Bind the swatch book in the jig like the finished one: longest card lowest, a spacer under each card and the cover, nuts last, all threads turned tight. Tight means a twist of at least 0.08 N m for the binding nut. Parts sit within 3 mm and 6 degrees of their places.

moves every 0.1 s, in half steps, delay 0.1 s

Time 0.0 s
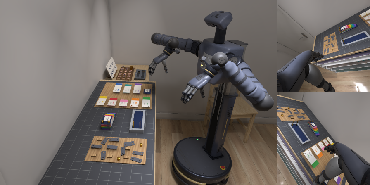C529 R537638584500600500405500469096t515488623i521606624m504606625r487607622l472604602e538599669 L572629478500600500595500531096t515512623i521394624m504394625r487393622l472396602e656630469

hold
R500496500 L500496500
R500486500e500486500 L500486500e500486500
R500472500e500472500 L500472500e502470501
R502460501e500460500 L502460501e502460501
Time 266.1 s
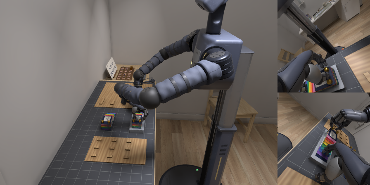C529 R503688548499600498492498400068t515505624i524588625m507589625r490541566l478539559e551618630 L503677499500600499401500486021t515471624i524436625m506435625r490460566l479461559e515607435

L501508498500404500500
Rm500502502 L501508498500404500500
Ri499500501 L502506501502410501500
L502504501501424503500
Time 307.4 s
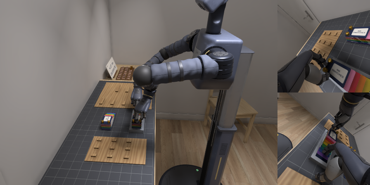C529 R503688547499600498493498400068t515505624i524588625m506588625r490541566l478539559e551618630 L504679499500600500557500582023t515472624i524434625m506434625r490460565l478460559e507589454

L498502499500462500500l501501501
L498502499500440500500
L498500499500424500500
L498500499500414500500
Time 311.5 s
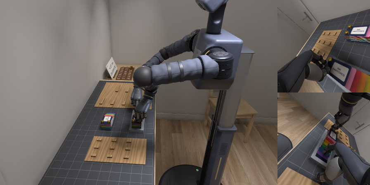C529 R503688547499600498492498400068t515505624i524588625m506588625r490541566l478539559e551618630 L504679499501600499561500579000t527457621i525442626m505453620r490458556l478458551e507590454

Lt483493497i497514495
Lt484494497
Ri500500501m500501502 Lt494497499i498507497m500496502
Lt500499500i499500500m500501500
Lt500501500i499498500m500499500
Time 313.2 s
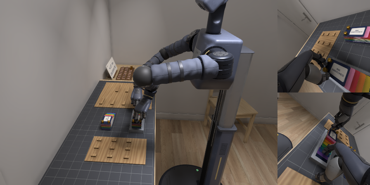C529 R503688547499600498492498400068t515505624i524588626m506589625r490541566l478539559e551618630 L504679499500600500561500579023t516472624i524434625m506434625r490459564l478461558e507590453

Ri500500499 Lr500501501
Lr500501501
Rm500501501 L498500499
Ri500499500
L498500499
Rm499501502
hold
R501508503
R501504504m500501502 L498492499
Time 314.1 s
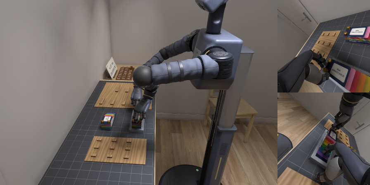C529 R503688547499600498493498400068t515505624i524588625m506588625r490541566l478539559e551618630 L504679499500600500561500579023t515472624i524434625m506434625r490460566l479461559e507589453

R501494504 L498482499
R500478506 L498470493
R501460511m500499499 L499456485
R502444524 L499444466e501452466
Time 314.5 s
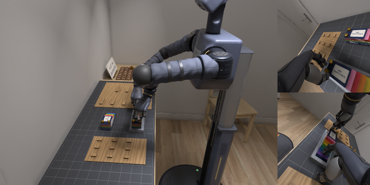C529 R503686548500600499492499400068t515505624i524588625m506589627r490541566l478539559e551617631 L503675499500600500561500579023t515472624i524434625m506434625r490460566l479461559e507587451

R504438537 L498440451
R504436546 L497438440
R504438550e525454534 L494440435
R504446546 L494450441
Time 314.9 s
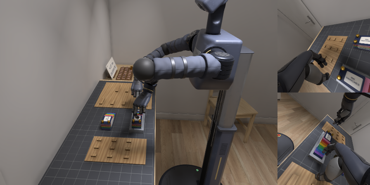C529 R503673556500600500492500400068t515505624i524588625m506588626r490541566l478539559e555610637 L503662489500600500561500579023t515472624i524434625m506434625r490460566l479461559e508575440

R504458537 L497460453
R502470526 L498470468
R500480519 L498480480
L497492491
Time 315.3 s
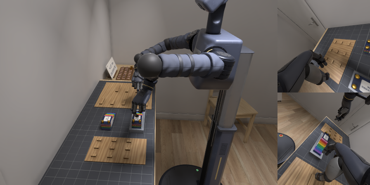C529 R504663564500600500492500400068t515505624i524588625m506588626r490541566l478539559e559603642 L502652478500600500561499579023t515472624i524434625m506434625r490460566l479461559e512567428

hold
R500500500 L500500500
hold
hold
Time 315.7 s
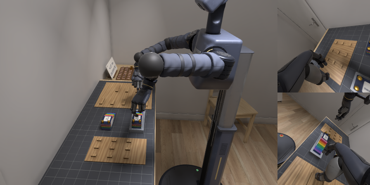C529 R504662565500600500493500400068t515505624i524588625m506588626r490541566l478539559e560602643 L501651477501600500561500579023t515472624i524434625m506434625r490460566l479461559e513566427

hold
hold
hold
hold
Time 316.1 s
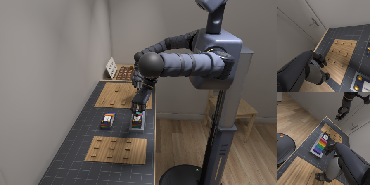C529 R504662565500600500492500400068t515505624i524588625m506588626r490541566l478539559e560602643 L502651477500600500561500579023t515472624i524434625m506434625r490460566l479461559e513566427

hold
hold
hold
hold
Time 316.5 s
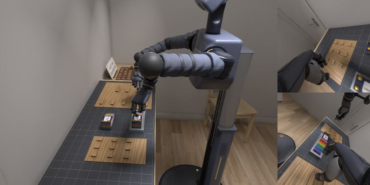C529 R504662565500600500492500400068t515505624i524588625m506588626r490541566l478539559e560602643 L502651477500600500561500579023t515472624i524434625m506434625r490460566l479461559e513566427

done
